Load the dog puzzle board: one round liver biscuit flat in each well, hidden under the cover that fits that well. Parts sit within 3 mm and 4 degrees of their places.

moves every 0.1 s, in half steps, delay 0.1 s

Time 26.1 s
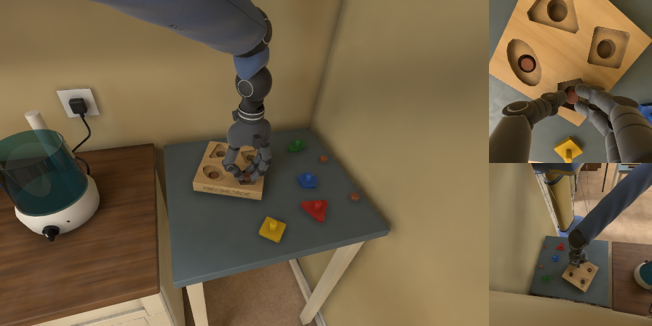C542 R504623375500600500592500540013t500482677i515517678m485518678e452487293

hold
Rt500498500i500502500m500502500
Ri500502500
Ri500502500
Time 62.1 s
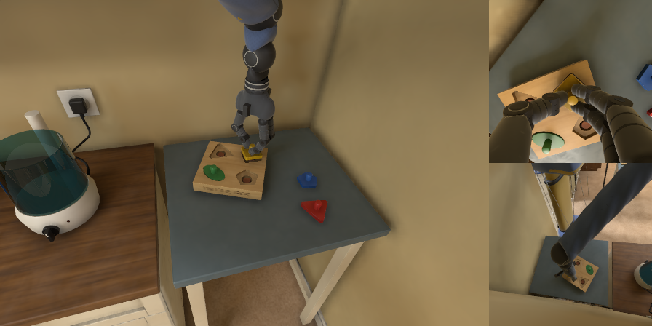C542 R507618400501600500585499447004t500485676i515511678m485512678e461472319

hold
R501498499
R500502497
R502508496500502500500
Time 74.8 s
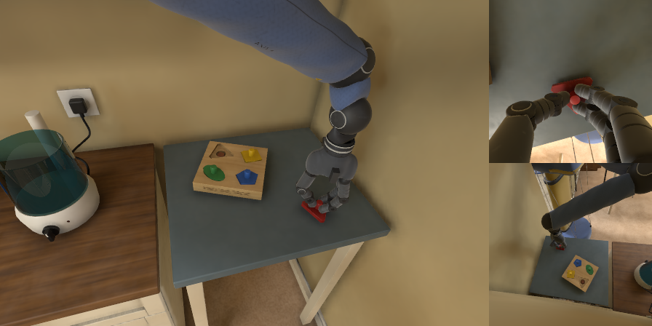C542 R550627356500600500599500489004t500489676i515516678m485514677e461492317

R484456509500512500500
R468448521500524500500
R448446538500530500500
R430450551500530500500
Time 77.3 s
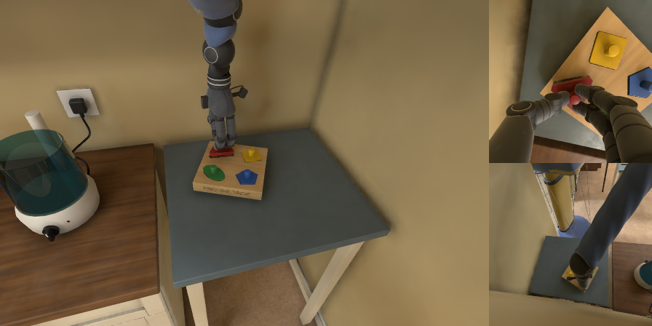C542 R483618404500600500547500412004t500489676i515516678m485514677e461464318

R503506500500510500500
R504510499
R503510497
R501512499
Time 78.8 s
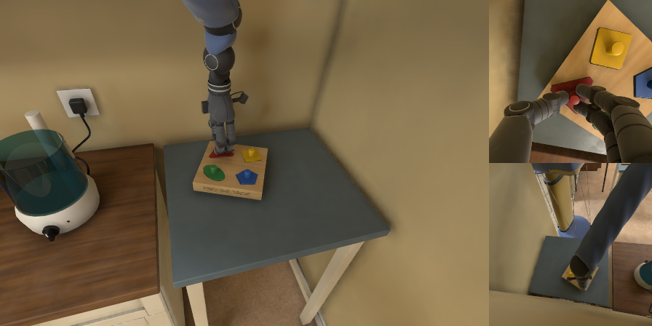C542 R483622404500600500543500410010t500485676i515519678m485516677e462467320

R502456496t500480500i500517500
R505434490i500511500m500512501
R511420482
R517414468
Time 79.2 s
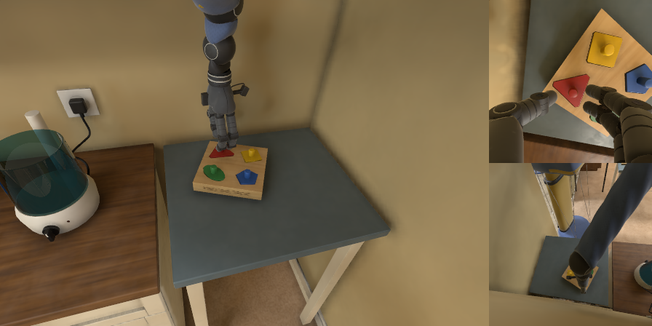C542 R484614403500600500543500410047t500465676i515535678m485534677e461461318

R527416456e494442467
R530430444e494448464
R532446440
R529466449
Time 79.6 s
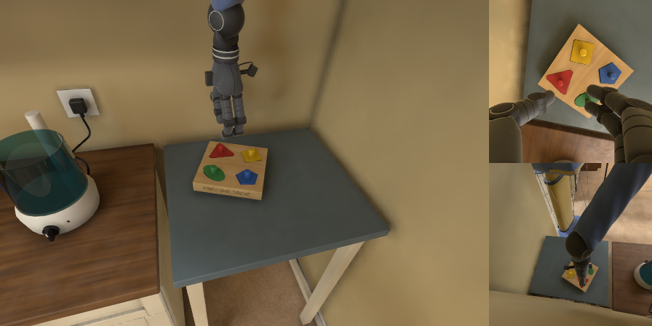C542 R488597395499600501543501410050t500463676i515536678m485535678e459447309

R523480463
R513492479
hold
R503498497
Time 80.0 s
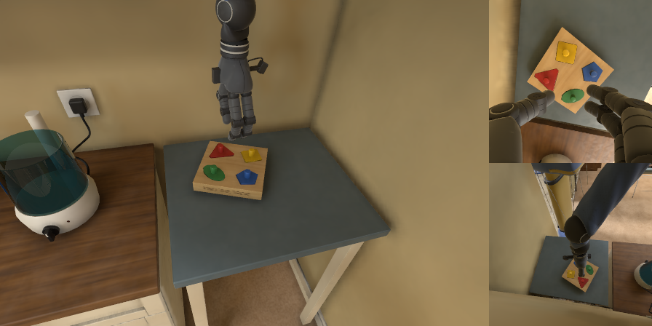C542 R493592387500600500543501410050t500463676i515536678m485535678e458443303

hold
hold
hold
R503496497
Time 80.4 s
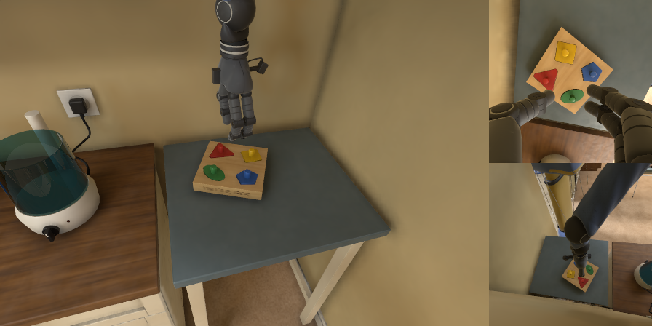C542 R493592387500600500543500410050t500463676i515536678m485535678e458443303

R503496497
hold
hold
hold
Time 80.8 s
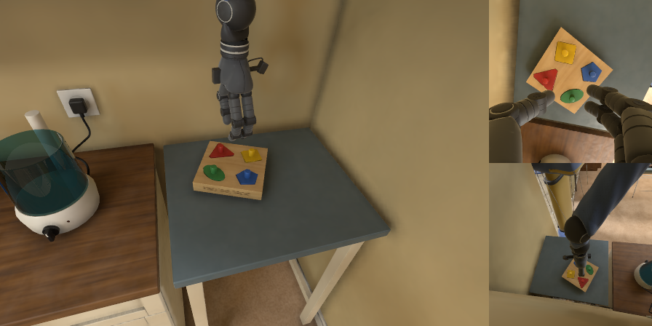C542 R493592387500600500543500410050t500463676i515536678m485535678e458443303

hold
hold
hold
hold
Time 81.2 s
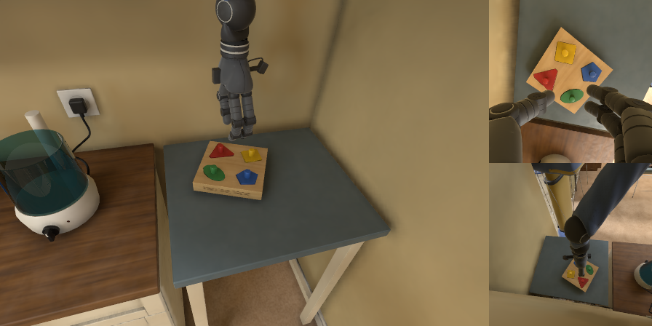C542 R493592387500600500543500410050t500463676i515536678m485535678e458443303

done
